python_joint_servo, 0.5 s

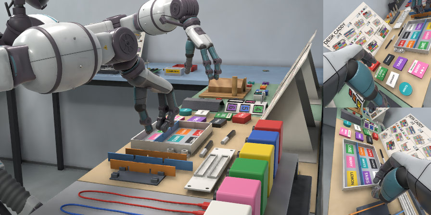R joints 130 56 -88 125 83 -57 18, 635 -80 84, 3 1 -100, 58 81 2, 16, tips 21 40 153, 29 76 155, 6 77 155. L joints -21 96 71 118 101 -64 -2, 632 389 155, 0 1 -100, -81 59 1, 119, tips 21 14 152, 30 -130 154, 6 -130 154. Torso joints 294. Base. Camera 1042 -1148 406, -33 91 -23, 94 34 -2
right.servo_j([2.273, 0.979, -1.541, 2.188, 1.456, -0.987, 0.315])
right.gripper.move(0.016)
right.move_thumb(0.021, 0.040, 0.153)
right.move_index(0.029, 0.076, 0.155)
right.move_middle(0.006, 0.077, 0.155)
left.servo_j([-0.370, 1.676, 1.240, 2.052, 1.754, -1.124, -0.037])
left.gripper.move(0.119)
left.move_thumb(0.021, 0.014, 0.152)
left.move_index(0.030, -0.130, 0.154)
left.move_middle(0.006, -0.130, 0.154)
torso.move(0.294)
base.move(0.000, 0.000, 0.000)

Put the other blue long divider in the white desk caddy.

right.servo_j([2.114, 1.049, -1.374, 1.971, 1.956, -1.164, -0.637])
right.move_thumb(0.021, 0.039, 0.153)
right.move_index(0.029, 0.077, 0.155)
left.servo_j([-0.368, 1.677, 1.241, 2.052, 1.754, -1.127, -0.036])
torso.move(0.293)
